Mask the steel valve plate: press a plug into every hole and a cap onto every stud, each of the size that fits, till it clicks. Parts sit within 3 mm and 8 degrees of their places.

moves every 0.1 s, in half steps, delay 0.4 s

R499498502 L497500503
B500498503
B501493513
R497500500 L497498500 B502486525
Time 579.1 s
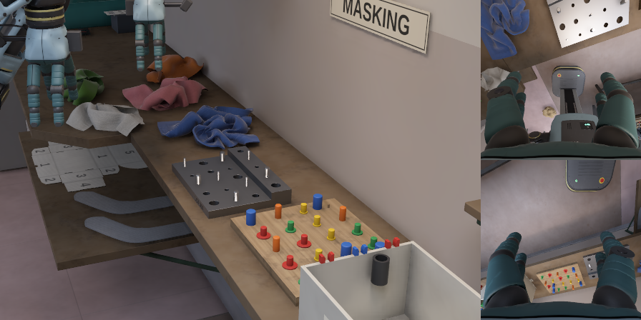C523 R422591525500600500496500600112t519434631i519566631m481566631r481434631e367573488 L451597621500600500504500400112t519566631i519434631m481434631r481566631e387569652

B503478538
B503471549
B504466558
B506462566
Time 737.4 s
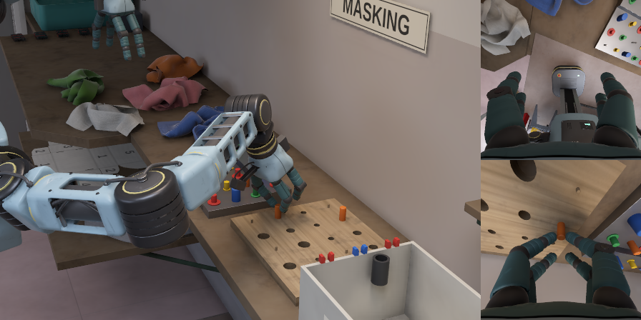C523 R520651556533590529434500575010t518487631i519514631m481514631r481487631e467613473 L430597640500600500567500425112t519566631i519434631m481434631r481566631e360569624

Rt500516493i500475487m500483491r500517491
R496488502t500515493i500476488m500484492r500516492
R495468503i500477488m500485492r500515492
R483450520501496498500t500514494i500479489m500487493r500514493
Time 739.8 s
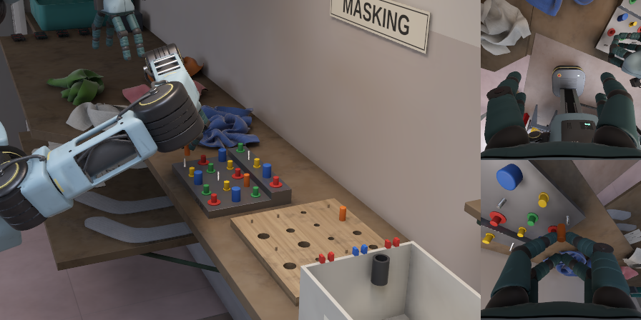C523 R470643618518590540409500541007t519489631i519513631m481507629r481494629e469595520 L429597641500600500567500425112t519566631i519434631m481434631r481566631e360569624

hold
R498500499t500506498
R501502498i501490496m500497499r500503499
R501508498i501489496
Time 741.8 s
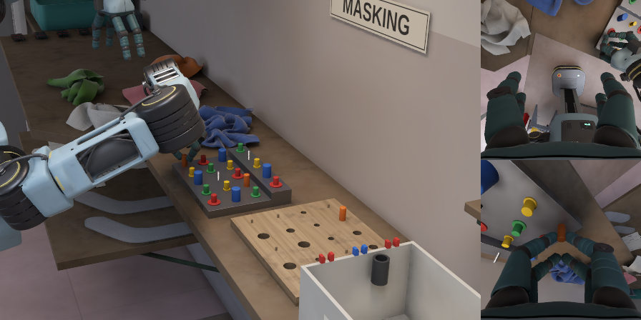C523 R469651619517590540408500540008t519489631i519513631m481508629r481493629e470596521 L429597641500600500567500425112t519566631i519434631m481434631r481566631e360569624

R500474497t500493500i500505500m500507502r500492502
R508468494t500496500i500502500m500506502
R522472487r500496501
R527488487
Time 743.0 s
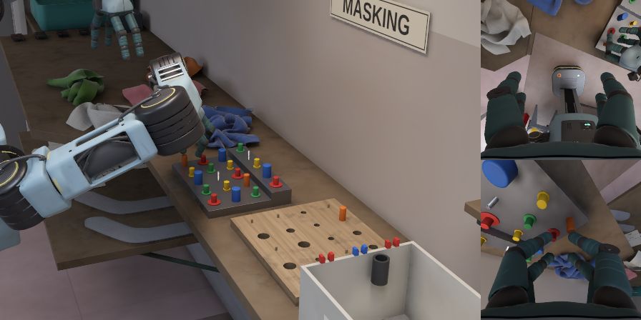C523 R472647617517590541408499540021t519480631i519518630m481519631r481481631e470596519 L429596640500600500567500426112t519566631i519434631m481434631r481566631e360569624

R507530498i500505505
R507528498i500506506
R507512498i500507506
R511494494498502496500i500507506
R523484470498506496500i500507506
R537478442501510496500i500506504
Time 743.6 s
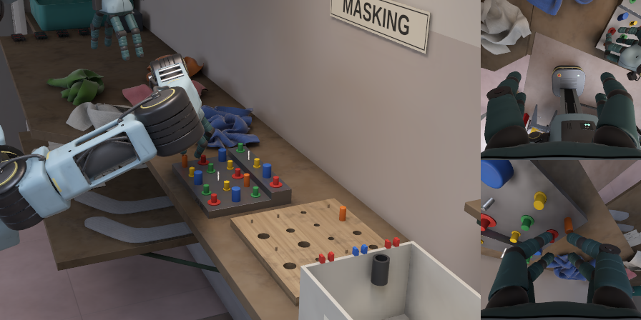C523 R472648618516590541408498540019t519480631i519516628m481519631r481481631e470597519 L429597640500600500567500425112t519566631i519434631m481434631r481566631e360569624

R552480413501516496500
R559484392500518497500i500497498e505504403
R564492383498520499500i500495497
R568496382498520499500
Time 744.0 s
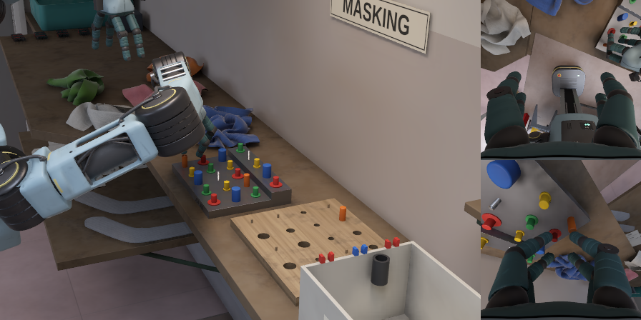C523 R475646615517590540409499541027t519480631i519524634m481519631r481481631e471597516 L430597641500600500567500425112t519566631i519434631m481434631r481566631e360569624

R568498382498522499500i500497498
R568500382498522499500i500499499
R568500382498522499500
R567500380499522502500
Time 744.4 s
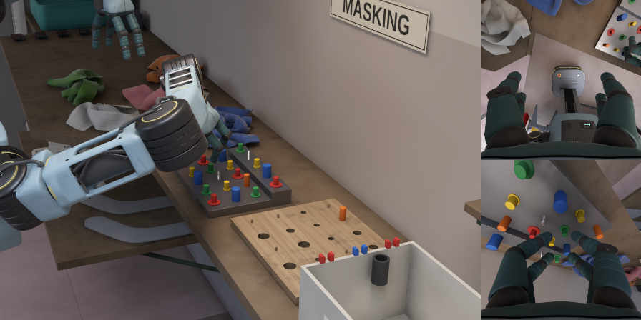C523 R485644598522590538413500550024t519480631i519521633m481519631r481481631e471598499 L429596640500600500567500425112t519566631i519434631m481434631r481566631e360569624

R567500380499522502500
R568500382497520500500
R568500382498520499500
R568500382498522499500
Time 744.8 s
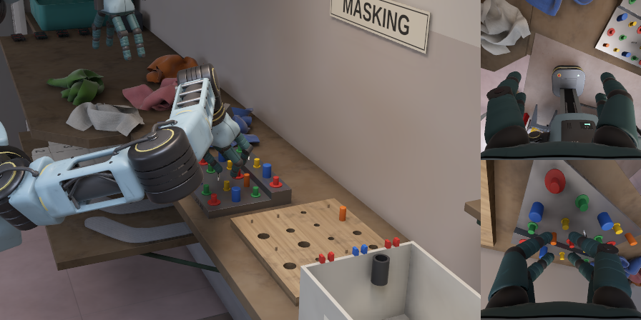C523 R495644582526590536419500559022t519480631i519519631m481519631r481481631e470603487 L430597640500600500567500425112t519566631i519434631m481434631r481566631e360569624

R567498380498522499500
R567498380497522500500
R567500380497522500500
R568500382498522499500
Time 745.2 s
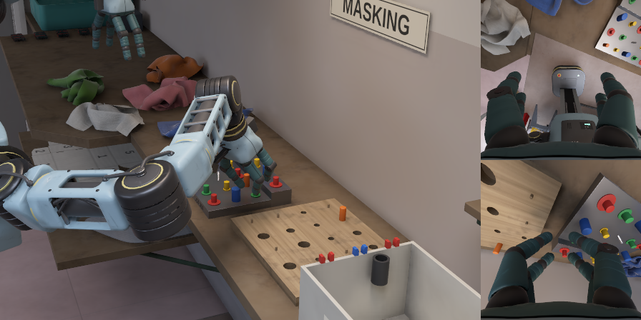C523 R508644560530590533427499569022t519480631i519519631m481519631r481481631e465613471 L430597640500600500567500425112t519566631i519434631m481434631r481566631e360569624

R568500382498522499500
R567498380498522499500
R567498380498522499500
R565500382498522499500
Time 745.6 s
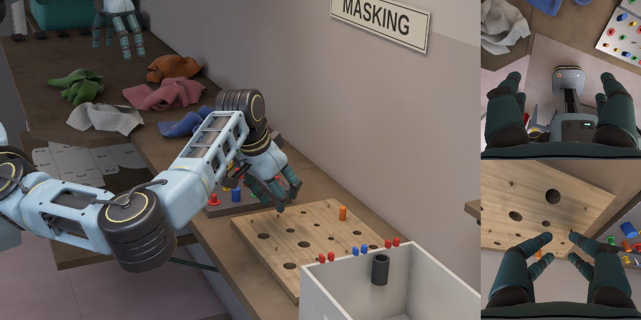C523 R518644543533590529435499576022t519480631i519519631m481519631r481481631e462618465 L430597640500600500567500425112t519566631i519434631m481434631r481566631e360569624

R563500388498520499500
R557502398497518500500
R541508425498514499500
R528512450498510499500
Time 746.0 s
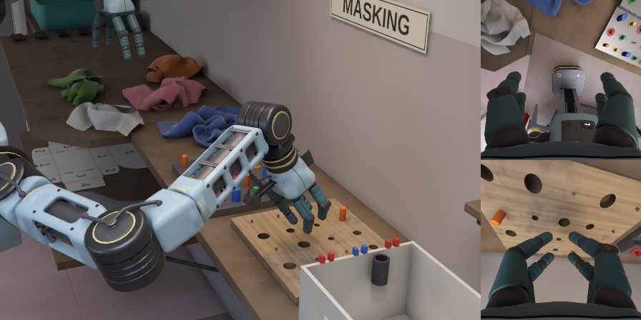C523 R530644523536590525444499583023t519480631i519519631m481519631r481481631e458622460 L430597640500600500567500425112t519566631i519434631m481434631r481566631e360569624

R512510474
hold
hold
R498498499
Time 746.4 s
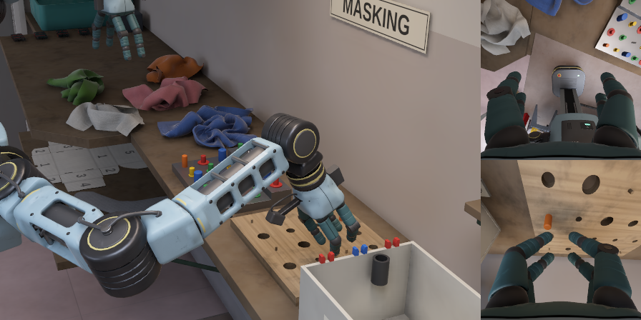C523 R540645506539590521454499589023t519480631i519519631m481519631r481481631e457623459 L430597640500600500567500425112t519566631i519434631m481434631r481566631e360569624

hold
hold
R499512502t500506500i500494500m500495500r500505500
R499526502
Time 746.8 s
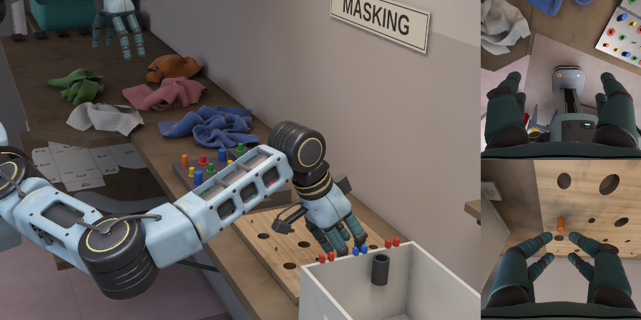C523 R542646503539590520455500589023t519480631i519519631m481519631r481481631e456624459 L430597640500600500567500425112t519566631i519434631m481434631r481566631e360569624

R497530500t500506500i500494500
R497524500t500504500i500496500m500495500r500505500
Rt500508497i500489496m500490496r500510496
R497506500t500515493i500477489m500479490r500521490
Rt500518490i500472484m500475486r500525486
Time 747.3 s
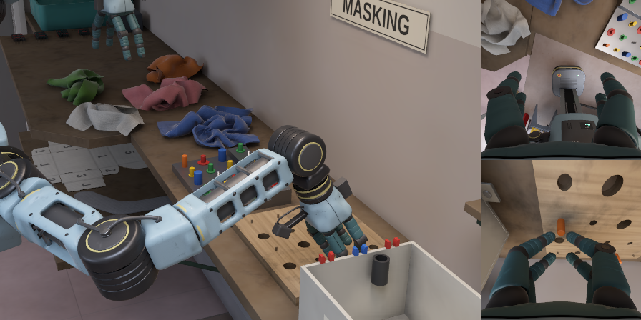C523 R542649503539590520455500589013t519485632i519515631m481515631r481485631e456624459 L430597640500600500567500425112t519566631i519434631m481434631r481566631e360569624

Rt500515492i500477487m500485491r500515491
Rt500513494i500478489m500486493r500514493
hold
R496488502t500514494i500476487m500485492r500515492
